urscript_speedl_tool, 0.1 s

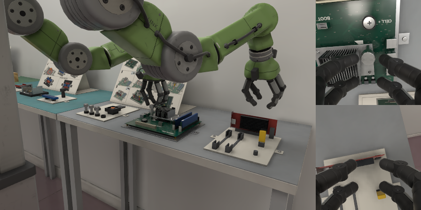R 337 172 741, 30 90 30, 71 0 -71, 30, tips 18 -23 147, 18 23 147, -18 23 147, -18 -23 147. L -9 231 938, 5 100 5, -75 0 66, 26, tips 19 21 147, 18 -21 146, -18 -21 146, -18 21 147. Base. Camera 1192, 0 25 97, 100 -1 0

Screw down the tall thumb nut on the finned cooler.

speedl(in_tool([0.000, 0.000, 0.000, 0.00, 0.00, 0.00]), a=5) # right
rq_move(195) # right
set_thumb([0.000, 0.000, 0.000]) # right
set_index([0.000, 0.000, 0.000]) # right
set_middle([0.000, 0.000, 0.000]) # right
set_ring([0.000, 0.000, 0.000]) # right
speedl(in_tool([0.006, 0.042, 0.007, -0.15, 0.00, -2.24]), a=5) # left
rq_move(221) # left
set_thumb([0.000, -0.012, 0.000]) # left
set_index([0.000, 0.015, 0.000]) # left
set_middle([0.000, 0.010, 0.000]) # left
set_ring([0.000, -0.012, 0.000]) # left
set_base([0.000, 0.000, 0.00])
